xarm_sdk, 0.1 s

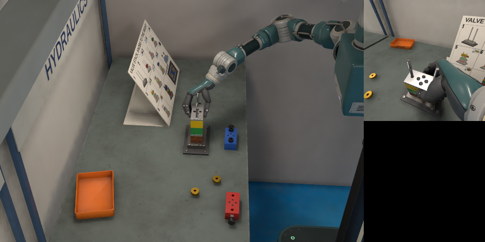R 584 -86 134, -3 57 -82, 100 5 0, 40, tips 15 19 124, 21 74 125, 4 74 125, -12 73 122, -28 72 110. Base. Camera 509 1411 1334, 7 -77 -64, -100 -8 -1
arm.set_servo_cartesian([584.0, -86.0, 134.0, -180.0, -34.8, 93.0])
arm.set_gripper_position(351)
arm.move_thumb(15.5, 19.4, 124.2)
arm.move_index(21.2, 74.2, 125.3)
arm.move_middle(4.3, 74.0, 125.4)
arm.move_ring(-12.4, 73.2, 121.6)
arm.move_little(-27.7, 72.4, 109.5)
base.move(0.0, 0.0, 0.0)

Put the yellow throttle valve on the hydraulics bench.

arm.set_servo_cartesian([585.2, -86.5, 150.1, -180.0, -34.9, 92.9])
arm.set_gripper_position(220)
arm.move_thumb(20.1, 63.3, 106.3)
arm.move_index(20.0, 48.1, 117.7)
arm.move_middle(4.2, 59.0, 120.9)
arm.move_ring(-11.9, 66.5, 120.0)
arm.move_little(-27.7, 69.4, 109.5)
base.move(0.1, -0.2, 0.0)
